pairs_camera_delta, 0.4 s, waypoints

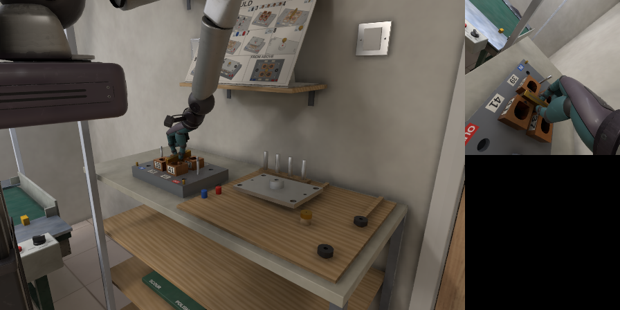R -182 0 1005, 1 88 47, -75 -30 59, 0, tips 15 38 124, 15 62 125, 7 45 62, -10 43 56, -22 42 50. Base. Camera 380, -1 -96 -29

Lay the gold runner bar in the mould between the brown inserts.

position x=-2 y=+2 z=-2 rotation rx=-1.6 ry=-1.2 rz=-2.1 thumb thumb_x=+1 thumb_y=+18 thumb_z=-7 index index_x=+3 index_y=-18 index_z=-7 middle middle_x=+0 middle_y=+0 middle_z=+0 ring ring_x=+0 ring_y=-1 ring_z=+0 little little_x=+1 little_y=-1 little_z=+0 | base forward=+0 left=+0 turn_left=+0.0
